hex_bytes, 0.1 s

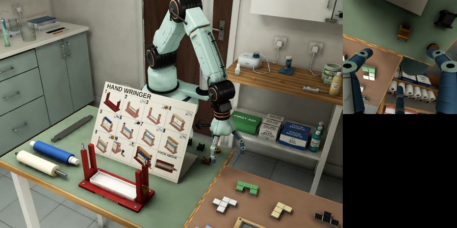R 214 743 1014, 11 99 -7, 62 -2 79, 127, tips 0 -72 146, 62 36 147, -62 36 147. Base. Camera 816, 1 50 87, 100 -1 0

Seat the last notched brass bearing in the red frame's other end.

8C4884800798852749196800800800800800800800800800800800800
